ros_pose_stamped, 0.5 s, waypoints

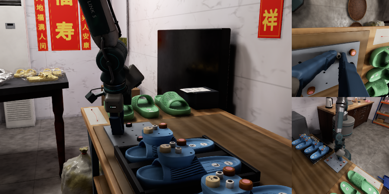R 306 563 30, -3 36 -93, -7 93 36, 12. Camera 489 -287 322, -11 97 -22, 99 11 0
pose: {position: {x: 0.3059, y: 0.5628, z: 0.0302}, orientation: {x: 0.039, y: -0.982, z: -0.183, w: 0.007}}
gripper: {position: 0.0123}

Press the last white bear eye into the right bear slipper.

pose: {position: {x: 0.3059, y: 0.5628, z: 0.0282}, orientation: {x: 0.036, y: -0.983, z: -0.181, w: 0.009}}
gripper: {position: 0.0093}
